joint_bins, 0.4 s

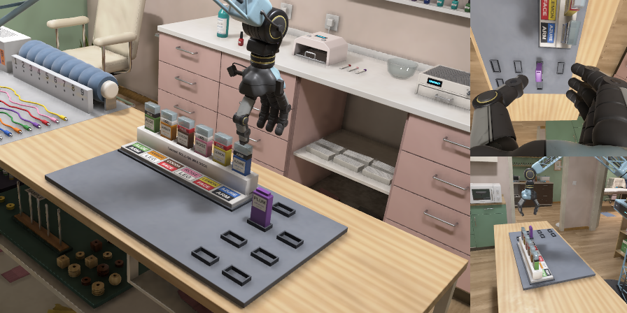R joints 13 49 23 81 -21 52 -7, 856 26 1108, 5 2 -100, 92 39 5, 79, tips 0 -52 176, 30 50 178, 0 50 178, -30 50 178. Torso joints 679. Camera 171 -1129 1692, 43 79 -44, 89 -44 8

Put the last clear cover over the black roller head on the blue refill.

128 128 128 128 128 127 128 133 128 128 128 128 128 128 128 128 128 128 128 128 128
